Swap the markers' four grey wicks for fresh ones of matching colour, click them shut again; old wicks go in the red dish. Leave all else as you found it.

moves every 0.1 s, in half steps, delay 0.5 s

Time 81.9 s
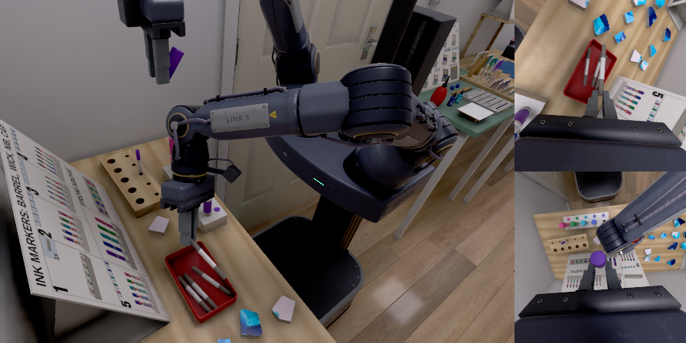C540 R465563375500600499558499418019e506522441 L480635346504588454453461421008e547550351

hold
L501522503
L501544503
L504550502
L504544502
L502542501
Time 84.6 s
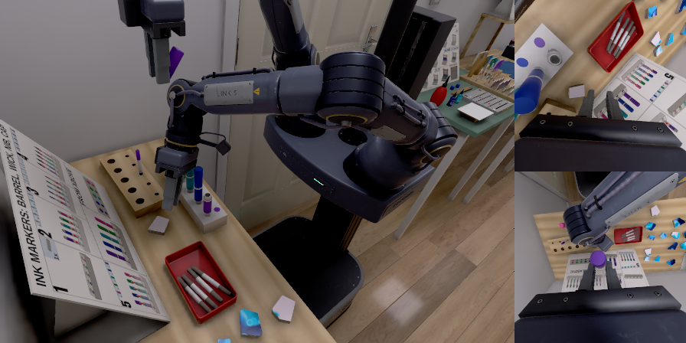C540 R466563375500600499558499418019e506522441 L465631371484589458485456412022e539550362

L457518573529478504500
L478530539519488502500
L493522516
L500506504504498502500
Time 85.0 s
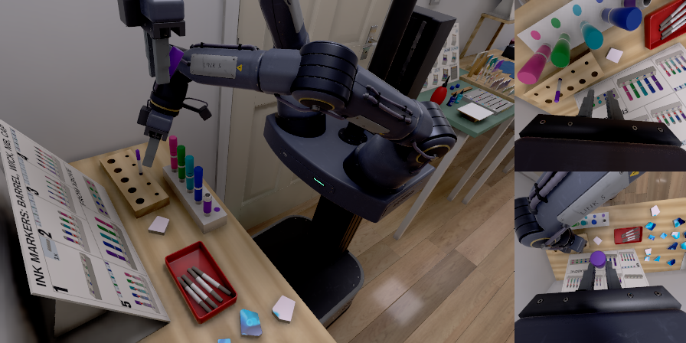C540 R465563376500600499558499418019e506522441 L448623397471592473516477404022e531553375

hold
L503498497500500500500
hold
hold
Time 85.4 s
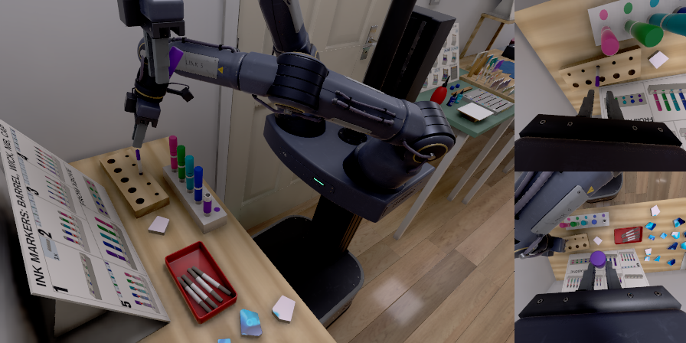C540 R465563376500600499558499418019e506522441 L437626413471595488534499406022e525563386

hold
L498514499
L496530500
L497536501
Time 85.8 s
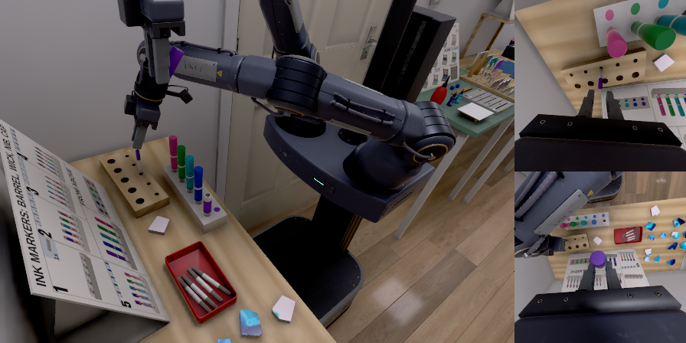C540 R465562376500600499558499418019e506522441 L437627414471595489535500406022e524563386

L500528500
L503516499
hold
hold
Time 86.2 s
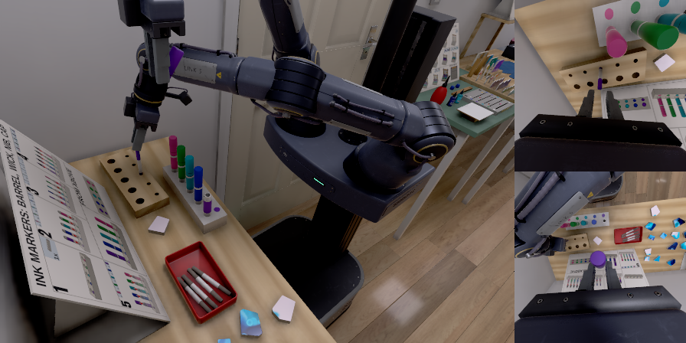C540 R465562376500600499558499418019e506522441 L436630413471595489534500406022e524564386

L503498499500500500478
hold
hold
hold
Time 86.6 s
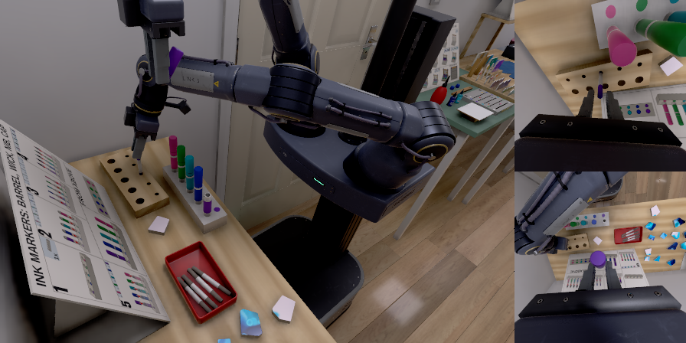C540 R465563376500600499558499418019e506522441 L436635413471595489534500406022e523567386

hold
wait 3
L502492501
L504462500
L509428495
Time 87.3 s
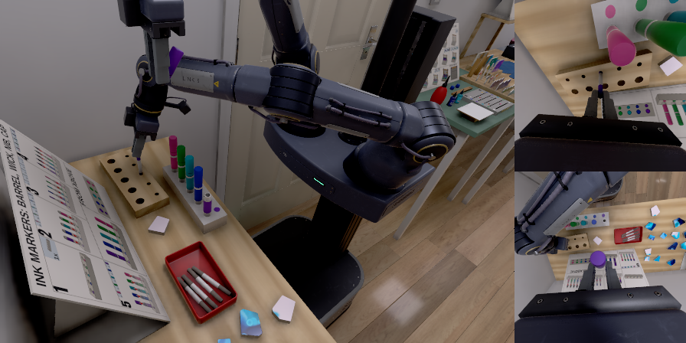C540 R465562376500600499558499418019e506522441 L436635413471595489534500406008e523567386

L531416474e525450463
L555422455499500502500e543436429
L572434442e555434417
L581442437499500502500e565436417
L586450435e570442422
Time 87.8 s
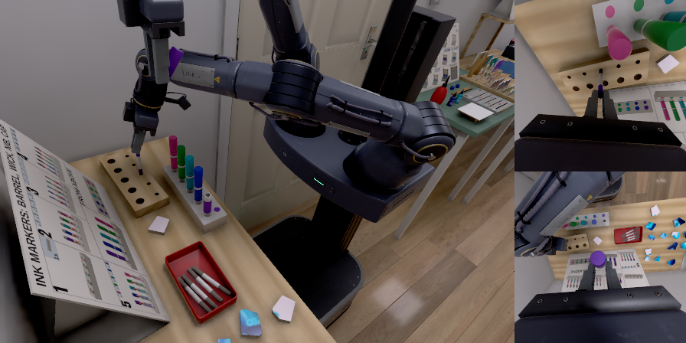C540 R465563376500600499558499418019e506522441 L436629413471595489534500406008e524565387

L589458439498500499500e576448429
L592466440e580454435
L594474441
L595486444
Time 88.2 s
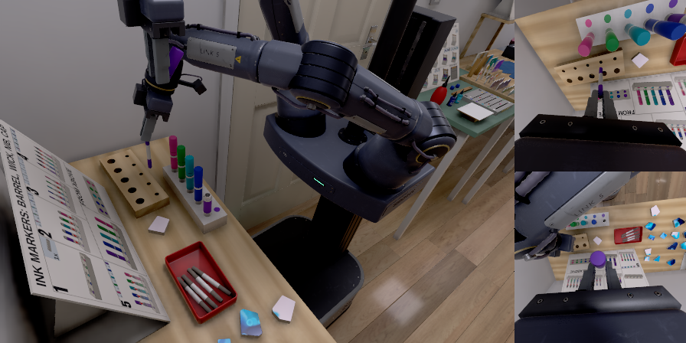C540 R465563376500600499558499418019e506522441 L448614403469595489534500406008e532552374

L595498450502500496500
L571516468502500495500
L544528485
L520522496
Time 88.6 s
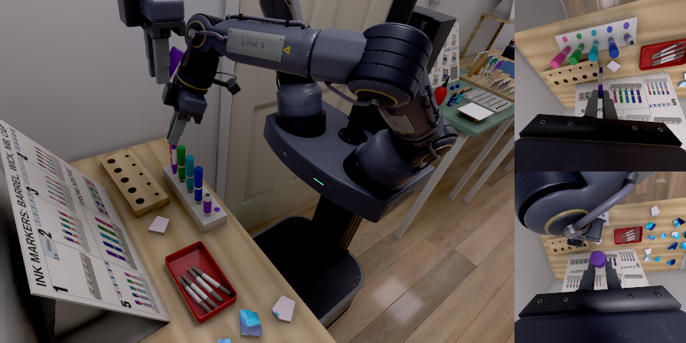C540 R466563376500600499558499418019e506522441 L467605390468594488534499406008e549540358

hold
hold
hold
hold
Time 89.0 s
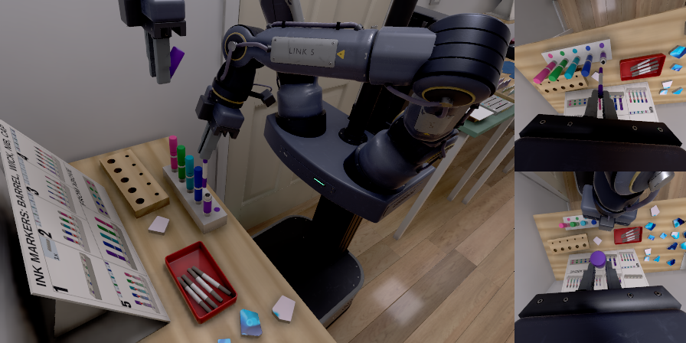C540 R466562375500600499558499418019e506522441 L484606381470595489534500406008e566533350

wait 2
L501506503e494510493
L501514503
L501518503
L500514500
L502508501
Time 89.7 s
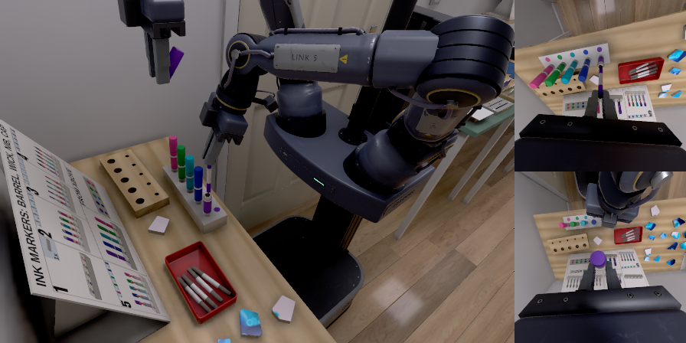C540 R466562375500600499558499418019e506522441 L485608381471595489534500406008e568533349

hold
hold
hold
L501532503
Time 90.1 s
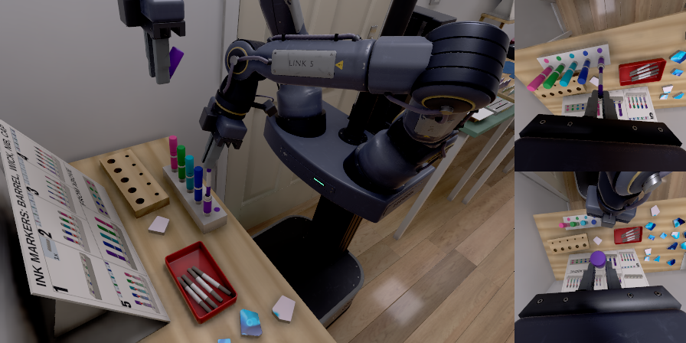C540 R466563375500600499558499418019e506522441 L485611381471595489534500406008e566534348

L501568503
L501580503
L501574503e472534490
L501556503
L504538502502500501515
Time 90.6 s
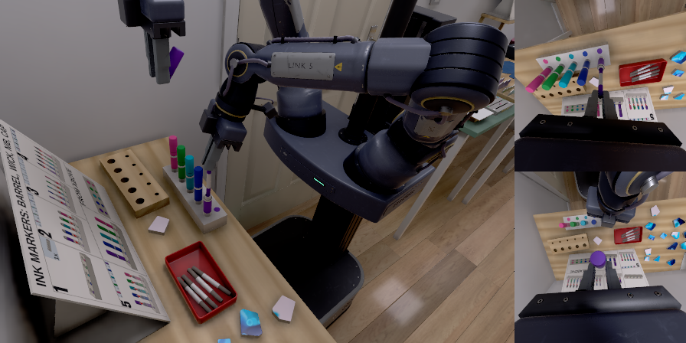C540 R466562375500600499558499418019e506522441 L485612381471595489534500406008e566534348

L504518502502500501513
L502504501500500500500
hold
hold
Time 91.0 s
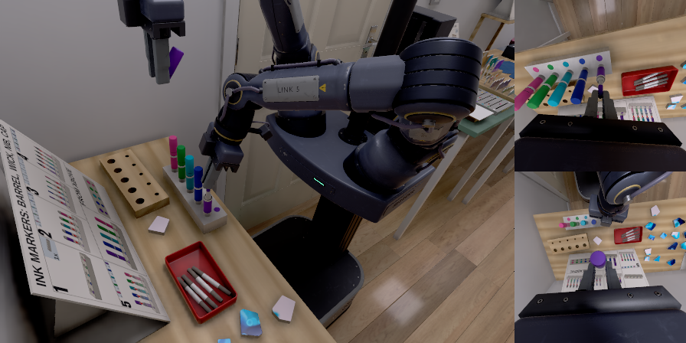C540 R466563375500600499558499418019e506522441 L485628381471595489534500406008e561540347

hold
R505506502503500499500
R517540506507502490500
R531578509513504480500 L502494501
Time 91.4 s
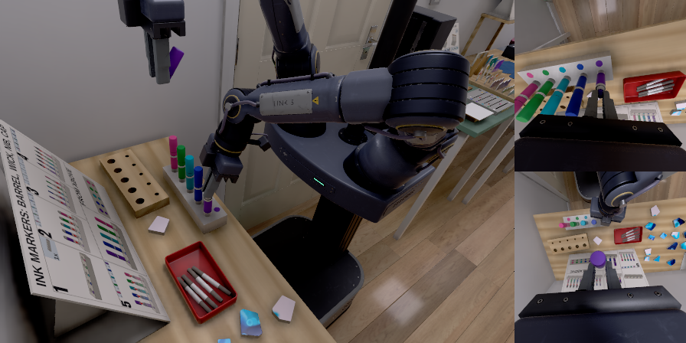C540 R466562375500600499558499418019e506522441 L485633381471595490534500406015e559542346

R538602513517504472500 L510478502
R543608512518506471500 L523460503
R544608513518506471500 L539460500501500498500
R544608513519506471500 L557470495502500496507
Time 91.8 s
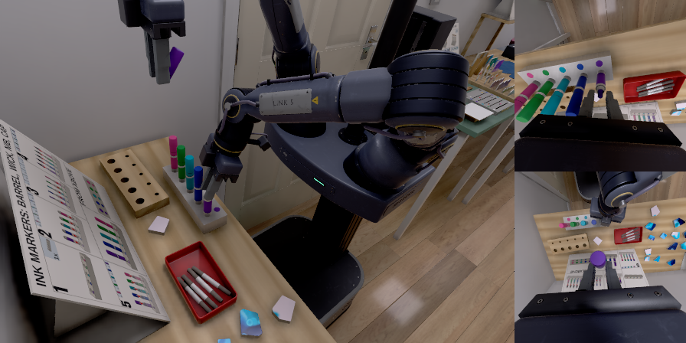C540 R466564376501600501557500418019e506522440 L485633381471595490534500406021e559542346

R543606512519506471500 L567486488
R539602511517504472500 L569498483500500500500e557480486
R531584509512504477500 L557502486499500502500
R524568506509504484500 L543502491
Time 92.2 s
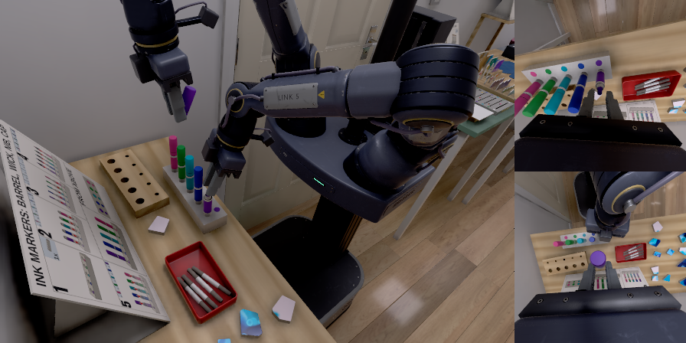C540 R473584378519598512555499416019e503525438 L487629382471595490534500406021e562539346

R514552504506502492500 L524500495
R505540504
R501522503
R501506503
